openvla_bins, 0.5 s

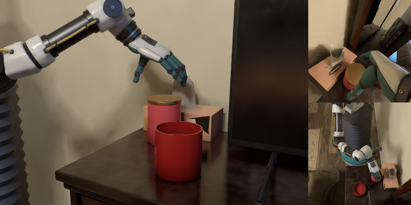R 18 -62 850, 13 86 49, 97 0 -25, 96, tips 16 -25 118, 22 109 123, 4 112 125, -13 114 119, -30 109 99. Camera 308, 0 -97 -22

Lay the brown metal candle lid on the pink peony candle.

71 103 122 128 128 128 255 128 128 128 128 128 128 128 128 128 128 128 128 128 128 128
